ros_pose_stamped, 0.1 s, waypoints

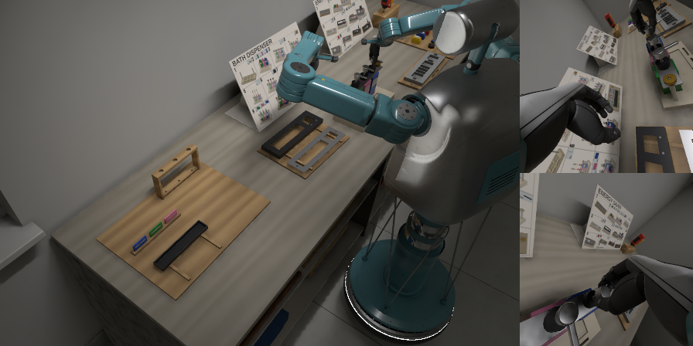R 586 -149 194, 3 -4 -100, 82 -57 5, 15, tips 14 32 124, 24 62 125, 6 62 125. L 570 173 222, 0 0 -100, -82 57 0, 31, tips 15 -24 125, 24 -70 125, 7 -70 125. Base. Camera -550 1028 1139, 61 -35 -72, -49 -87 1
right_pose: {position: {x: 0.5856, y: -0.1493, z: 0.1941}, orientation: {x: 0.887, y: 0.460, z: 0.006, w: 0.025}}
right_gripper: {position: 0.0154}
right_thumb: {thumb_x: 0.0145, thumb_y: 0.0316, thumb_z: 0.1244}
right_index: {index_x: 0.0239, index_y: 0.0621, index_z: 0.1253}
right_middle: {middle_x: 0.0064, middle_y: 0.0619, middle_z: 0.1249}
left_pose: {position: {x: 0.5703, y: 0.1732, z: 0.2225}, orientation: {x: -0.466, y: 0.885, z: 0.000, w: 0.000}}
left_gripper: {position: 0.0311}
left_thumb: {thumb_x: 0.0150, thumb_y: -0.0240, thumb_z: 0.1247}
left_index: {index_x: 0.0237, index_y: -0.0700, index_z: 0.1251}
left_middle: {middle_x: 0.0066, middle_y: -0.0702, middle_z: 0.1254}
base: {forward: 0.0000, left: 0.0000, turn_left: 0.000}

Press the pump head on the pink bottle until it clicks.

right_pose: {position: {x: 0.5854, y: -0.1493, z: 0.1920}, orientation: {x: 0.887, y: 0.461, z: 0.005, w: 0.024}}
right_gripper: {position: 0.0181}
right_thumb: {thumb_x: 0.0145, thumb_y: 0.0296, thumb_z: 0.1244}
right_index: {index_x: 0.0239, index_y: 0.0641, index_z: 0.1253}
right_middle: {middle_x: 0.0064, middle_y: 0.0639, middle_z: 0.1249}
left_pose: {position: {x: 0.5707, y: 0.1724, z: 0.2224}, orientation: {x: -0.466, y: 0.885, z: 0.001, w: 0.000}}
left_gripper: {position: 0.0320}
left_thumb: {thumb_x: 0.0153, thumb_y: -0.0239, thumb_z: 0.1237}
left_index: {index_x: 0.0235, index_y: -0.0705, index_z: 0.1251}
left_middle: {middle_x: 0.0066, middle_y: -0.0700, middle_z: 0.1253}
base: {forward: 0.0002, left: -0.0003, turn_left: -0.001}
